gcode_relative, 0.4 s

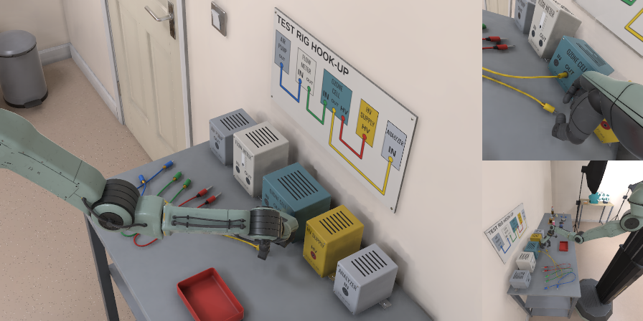R 659 -342 32, -3 7 -100, 92 40 0, 15, tips 22 32 129, 23 81 131, 8 52 89, -13 48 79. Base. Camera -99 -1202 1366, 45 59 -67, 80 -60 1

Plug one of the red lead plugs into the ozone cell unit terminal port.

G91 G1 X-0.7 Y2.2 Z-1.9 A0.0 B0.0 C0.0 S15.3
